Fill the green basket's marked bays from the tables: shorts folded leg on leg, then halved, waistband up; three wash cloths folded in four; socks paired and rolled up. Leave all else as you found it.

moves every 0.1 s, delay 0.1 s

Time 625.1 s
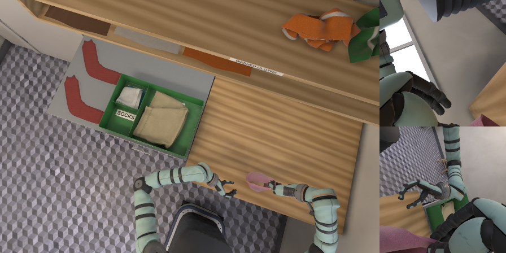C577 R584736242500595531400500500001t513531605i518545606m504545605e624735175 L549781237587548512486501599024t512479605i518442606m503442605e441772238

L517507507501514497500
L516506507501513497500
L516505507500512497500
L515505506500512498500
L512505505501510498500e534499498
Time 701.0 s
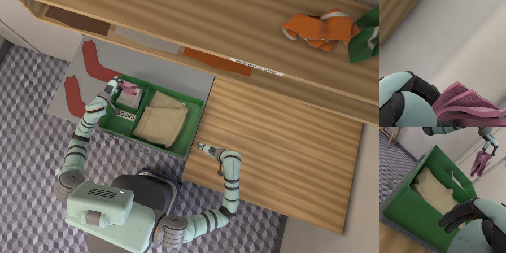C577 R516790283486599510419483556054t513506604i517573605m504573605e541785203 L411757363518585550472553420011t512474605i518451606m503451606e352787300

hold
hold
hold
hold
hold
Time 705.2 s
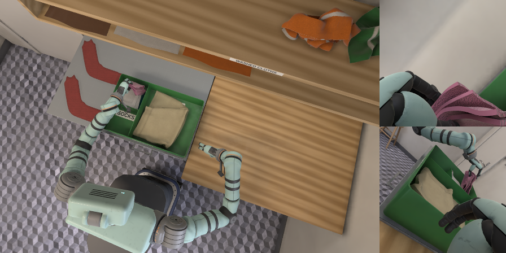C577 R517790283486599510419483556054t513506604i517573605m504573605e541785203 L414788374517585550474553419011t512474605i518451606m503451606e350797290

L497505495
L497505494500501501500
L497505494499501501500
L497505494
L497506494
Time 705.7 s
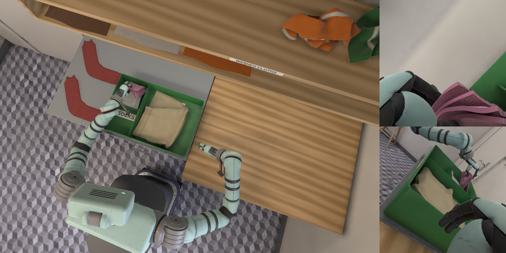C577 R517790283486599510419483556054t513506604i517573605m504573605e541785203 L413791371517586549472552419011t512474605i517451605m503451606e348798288

L497506494499501500500
L497505494
L496505494e493500497
L497505494499501500500e493500497
L497506494
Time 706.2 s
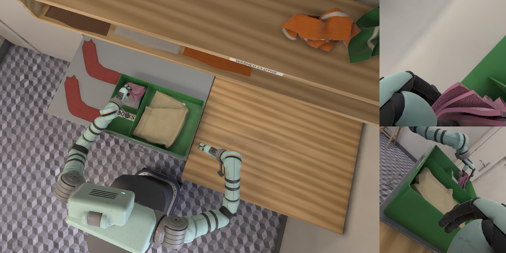C577 R517790283486599510419483556054t513506604i517573605m504573605e541785203 L411795368517586548471551419011t512474605i517451605m503451606e345800285

L497506494
L497505495499500501500
L497505495498500501500
L498505495
L498505496498500500500
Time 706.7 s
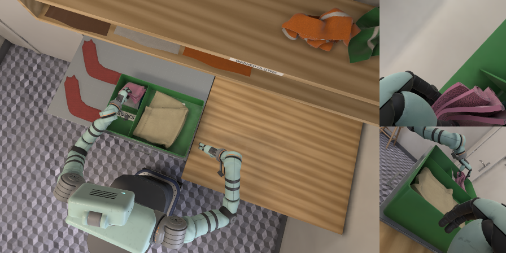C577 R517790283486599510419483556054t513506604i517573605m504573605e541785203 L410799365517587546470548418011t512474605i517451605m503451606e343801282

L498504496
hold
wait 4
Lt501499499i500499500m500498499
Lt501505500i500492501m500491500
Lt501510500i500486500m501487500
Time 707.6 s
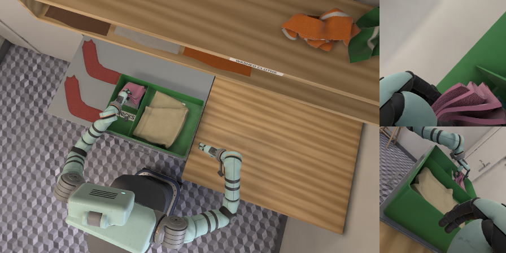C577 R517790283486599510419483556054t513506604i517573605m504573605e541785203 L409801364517588544470547417013t512475605i518450606m503450605e342801281

Lt500510500i500487500m501488500
Li500492499
hold
hold
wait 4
L498497496
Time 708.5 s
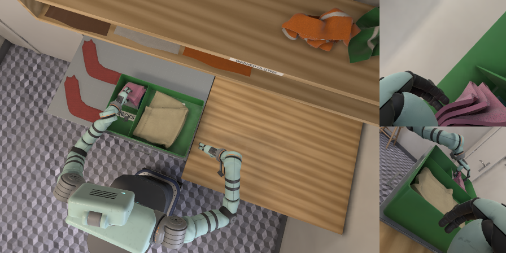C577 R517790283486599510419483556054t513506604i517573605m504573605e541785203 L409801364517588544470547417037t512486605i518436605m504436605e342801281

L496495493
L496494491
L496494491
L495493492
L496493492
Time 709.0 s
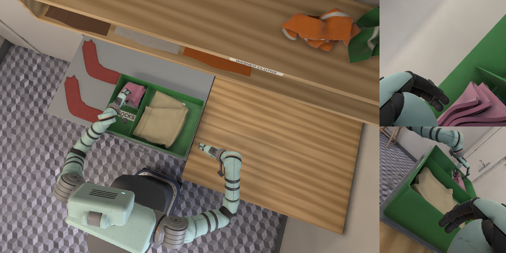C577 R517790282486599510419483556054t513506604i517573605m504573605e541785203 L408800362517588544470547417037t512486605i518436605m504436605e341802279

L496493491
L496491491
L496490492499500501500
L496489493
L497488493499500501500
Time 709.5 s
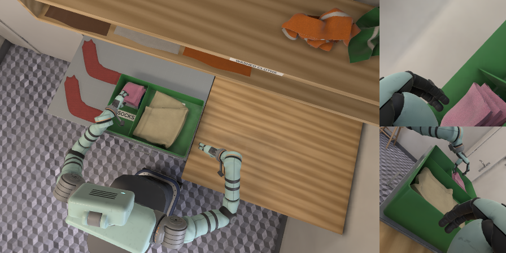C577 R517790283486599510419483556054t513506604i517573605m504573605e541785203 L406796357516588544470547417037t512486605i518436605m504436605e339802278

L497488493498500501500
L497488495
L498488496498500500500
L498488496497500501500
L498487496497500501500
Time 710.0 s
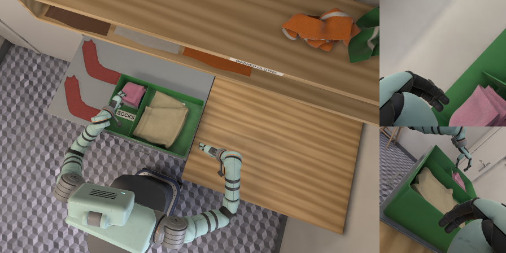C577 R517790283486599510419483556054t513506604i517573605m504573605e541785204 L404790354515590541469544416037t512486605i518436605m504436605e339800280

L498487496498500501500
L498487497498500501500
L499487498497500501500
L499488498
L499488498498500501500
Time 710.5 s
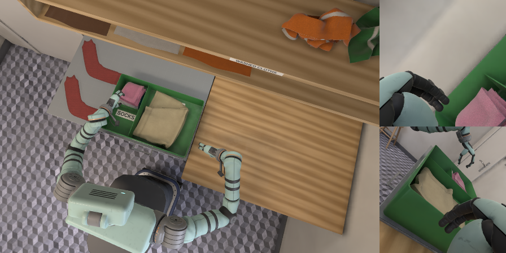C577 R517790282486599510419483556054t513506604i517573605m504573605e541785203 L404783352513592536468538413037t512486605i518436605m504436605e341797285

L499488498498500501500
L499488498498500500500
L499490499498500500500
L499493499
hold
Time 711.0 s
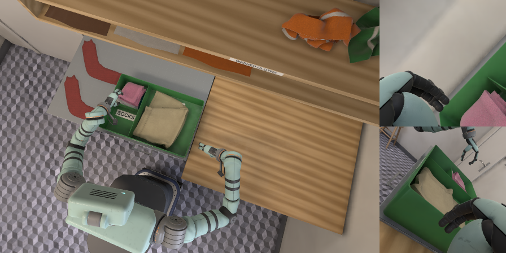C577 R517790283486599510419483556054t513506604i517573605m504573605e541785203 L403778352512594533468535412037t512486605i518436605m504436605e342794290

hold
hold
R497490503499505499500t500505500i500495500m500495500 L503497501498502501500t500503500i500497500m500496500
R494481507499510499500 L507495503496504502500
R493478510499511499500t500503500i500499500m500500501 L509494503496504502500
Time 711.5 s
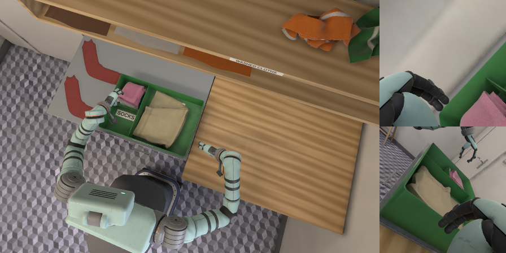C577 R516787284487599510422484560049t513508604i517570605m504571605e541784204 L404777352512595530465532412040t512487605i518434605m504434605e343793291

R492478512498512499500t500509500i500495500m500499500 L509494503496505502500
R491478513498513498500t500501500i500499500m500498500 L510493503495505502500
R489480514499513498500t500505500i500496500m500497500e502488518 L510493503495505502500
R489483516499514499500t500497500i500501500m500499500e500490520 L511494503495506502500
R489486518498515498500e500489521 L512495503495506502500
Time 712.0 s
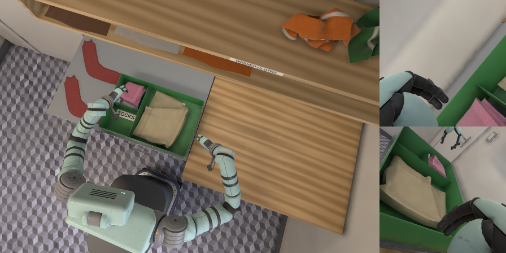C577 R511777292493599509438489578040t513514604i517566605m504568605e544776211 L410774354510597520456523413043t512489605i518433605m504432605e348787298

R488491519498514498500 L513497503496505502500
R487495521499512499500 L513497503497505502500
R486498522499511500500 L514498503497505502500
R485498524499512500500 L514498503497504502500
R484498526499511499500 L514498502497504502500
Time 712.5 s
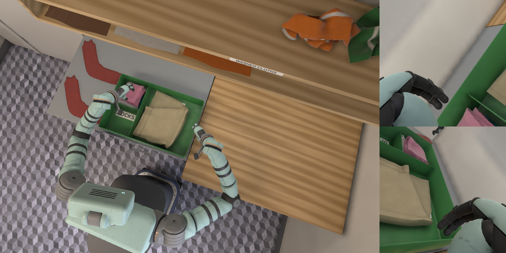C577 R505774304497600506460493591043t513511604i517567605m504568605e543771223 L418774356507599512446514417043t512489605i518433605m504432605e354782303

R483498527499511499500 L514498502497505501500
R483498528499511500500e482497531 L514498502497505501500
R483499529499510500500e480498531 L514498502497504502500
R482499529499510499500e479495531 L515498502498504502500
R482499530499510499500 L515498501498504502500
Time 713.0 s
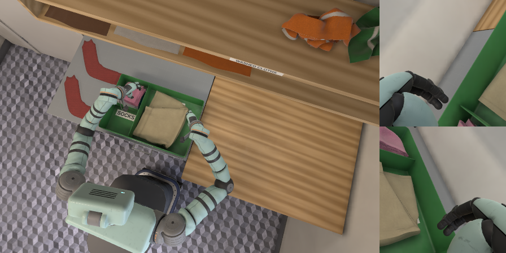C577 R497774318498600503478497597043t513511604i517567605m504568605e535767239 L425774358504600506440507420043t512489605i518433605m504432605e361778307

R483498530499510499500 L514498501498504502500
R483498529499509499500 L513498501498504501500
R483499528499508500500 L513498501498503501500
R485499525500508500500 L512498500498503501500
R491498515 L507498499
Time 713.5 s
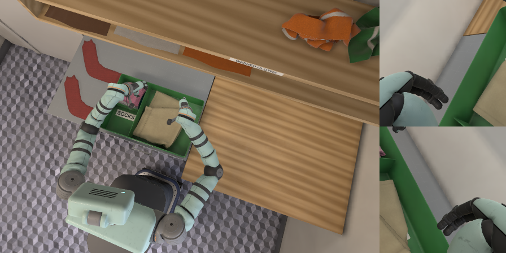C577 R487774337500600500497500600043t513511604i517567605m504568605e523762255 L434774359500600501434501425043t512489605i518433605m504432605e368774310

hold
R500499498500500500500
hold
L500498499
B500505500
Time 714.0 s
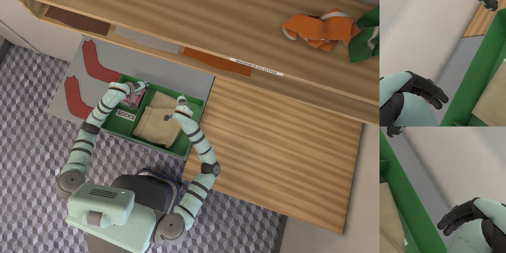C577 R485774340500600500500500600043t513511604i517567605m504568605e519761258 L435774359500600500433500426043t512489605i518433605m504432605e369774310

B500513501
L497499500500500500500 B499522501
B499530501
B499538502
B499545502
